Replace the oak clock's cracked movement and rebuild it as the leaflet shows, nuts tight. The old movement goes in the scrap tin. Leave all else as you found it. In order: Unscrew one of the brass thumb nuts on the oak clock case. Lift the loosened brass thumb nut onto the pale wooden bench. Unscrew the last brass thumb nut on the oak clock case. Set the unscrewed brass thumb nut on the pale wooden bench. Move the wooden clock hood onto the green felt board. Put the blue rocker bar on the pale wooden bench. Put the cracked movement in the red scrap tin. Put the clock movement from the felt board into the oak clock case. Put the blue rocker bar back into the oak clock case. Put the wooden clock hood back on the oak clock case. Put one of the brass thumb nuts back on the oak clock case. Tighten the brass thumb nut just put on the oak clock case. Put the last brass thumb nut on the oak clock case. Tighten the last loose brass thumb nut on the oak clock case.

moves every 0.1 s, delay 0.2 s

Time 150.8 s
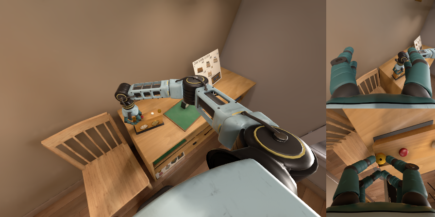C549 R456636348500600500597500526018t519483631i519518631m481508628r481494627e530567334 L405528286508514599600501492111t519566631i519434631m481434631r481566631e387583191 E467548

R509499508500434500500
R506499506500454500500
R504499503500476500500
R502499501
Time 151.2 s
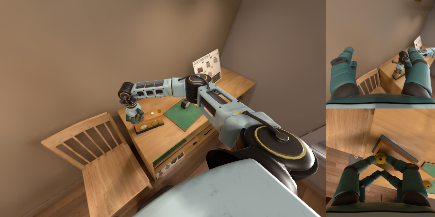C549 R459636350500600500548500588018t519483631i519517631m481508628r481494627e532565335 L405528286508514599600501492111t519566631i519434631m481434631r481566631e387583191 E467548

hold
hold
R502499500500502501500t500507497i500489496r500502499
R501498499500507501500t500502499i500496499m500499500r500501500
R500498496500526500500t500499500i500501500m500501500r500499500
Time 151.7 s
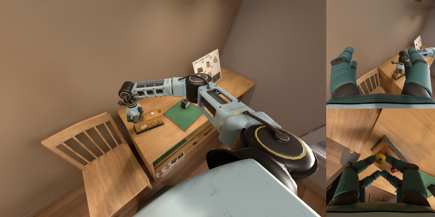C549 R460636351501600500536500593018t519483631i519517631m481508628r481494627e533565335 L405528286508514599600501492111t519566631i519434631m481434631r481566631e387583191 E467548

R497498493500546500500t500497500i500504500m500503500r500497500
R494499492500561500500t500496500i500505500m500505500r500495500
R492499493500567500500t500495500i500507500m500510502r500488502
R491499494500568500500t500497500i500503500m500511503r500487503e490502497
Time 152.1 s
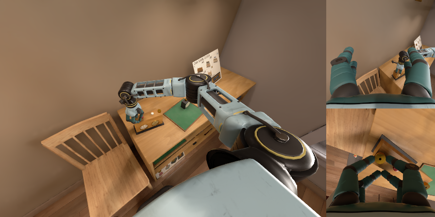C549 R459636350501600500559500581022t519480631i519519631m481509628r481493628e532565335 L405528286508514599600501492111t519566631i519434631m481434631r481566631e387583191 E467548

R491499496500568500500m500510503r500489503e490501497
R490500499501568500500r500493502e488502496
R490500501501568500500r500496501e487501496
R491500503500568500500m500502500e487502496
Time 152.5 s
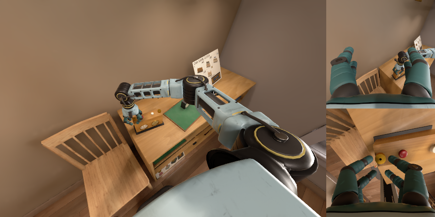C549 R456636348501600499599500514031t519476631i519524631m481519630r481482630e529566334 L405528286508514599600501492111t519566631i519434631m481434631r481566631e387583191 E467548

R492499505500568501500e489504496
R494499507500568501500r500499500e492505496
R495499508500568501500m500501500e491502497
R497500509500568500500e491501497
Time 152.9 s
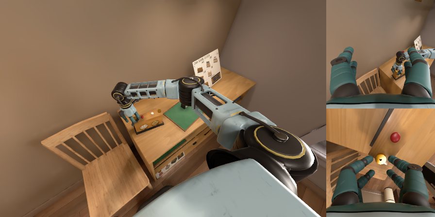C549 R452636349501600499578499437031t519476631i519524631m481522631r481478631e526567333 L405528286508514599600501492111t519566631i519434631m481434631r481566631e387583191 E467548

R499499510500568500500e494503497
R501499510500568500500e496505497
R504499511501568500500e498502499
R506499510500568500500e500501500
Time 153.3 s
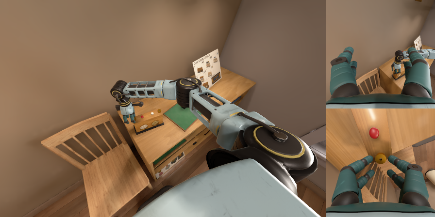C549 R450636352500600499507499400031t519476631i519524631m481523631r481477631e523568332 L405528286508514599600501492111t519566631i519434631m481434631r481566631e387583191 E467548

R508500509500568500500e504503500
R509499507500568501500e506504501
R510500505500564500500
R508499502500545500500
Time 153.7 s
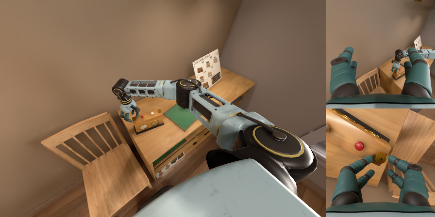C549 R452635356500600500432500426031t519476631i519524631m481523631r481477631e524569332 L405528286508514599600501492111t519566631i519434631m481434631r481566631e387583191 E467548

R505500501500524500500
hold
hold
R501499499
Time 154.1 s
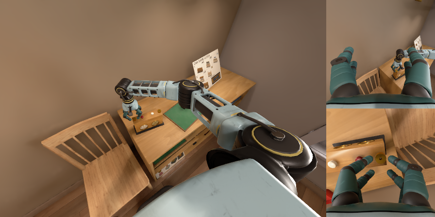C549 R454636357500600500403500477031t519476631i519524631m481523631r481477631e526570332 L405528286508514599600501492111t519566631i519434631m481434631r481566631e387584191 E467548

Rt500506500i500494500m500495500r500504500
R502500499
R502501499500499500500m500495500r500504500
Rt500506500i500494500m500495500r500504500
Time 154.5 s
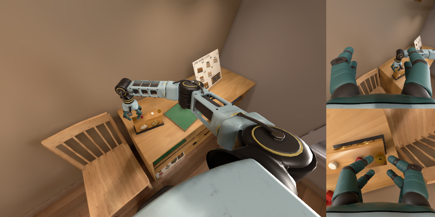C549 R454636357500600500402500478026t519479631i519522631m481521631r481479631e526570332 L405528286508514599600501492111t519566631i519434631m481434631r481566631e387584191 E467548

R501500499500498500500t500501500i500499500m500495500r500504500
R500500499500497500500r500504500
R500500499500492500500t500504498i500494498m500497499r500503499
R497500498500475500500t500508497i500488496m500493497r500507497
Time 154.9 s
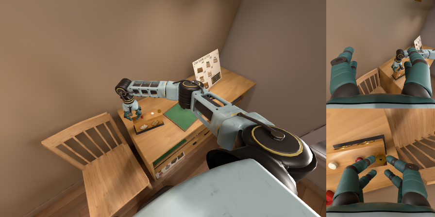C549 R454636357500600500403500477021t519482632i519519632m481516631r481483631e526570332 L405528286508514599600501492111t519566631i519434631m481434631r481566631e387584191 E467548

R495500496500454500500t500511496i500484494m500489495r500510495
R493499494500440500500t500510497
R493499492500434500500r500506498
R495499490500433501500
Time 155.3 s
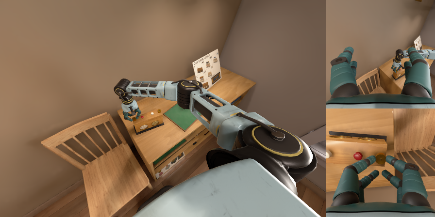C549 R453636356500600500417500445018t519484631i519518631m481508628r481491628e524570332 L405528286508514599600501492111t519566631i519434631m481434631r481566631e387584191 E467548

R497499489500432501500
R500499488500432500500
R502499488501432500500
R504499489500432500500
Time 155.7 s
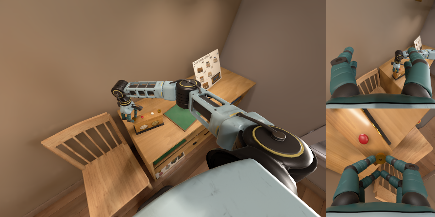C549 R451636353500600499482499402018t519483631i519518631m481506627r481493627e523569332 L405528286508514599600501492111t519566631i519434631m481434631r481566631e387584191 E467548

R506499489500432500500
R508499490500432500500
R510499492500432500500
R511499494500433500500
